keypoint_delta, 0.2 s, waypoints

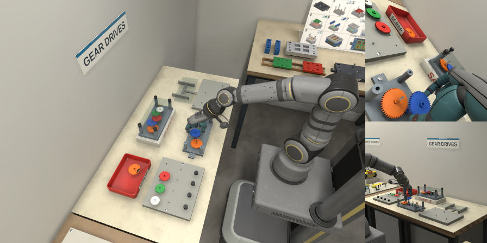R 44 730 579, 0 100 0, -100 0 6, 22, tips 13 15 105, 12 62 105, 5 37 53. Base. Camera 791, -1 75 66, 100 1 0

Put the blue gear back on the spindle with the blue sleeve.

R500504500485499500516499498t501517497i502483496m500500500 B500500500
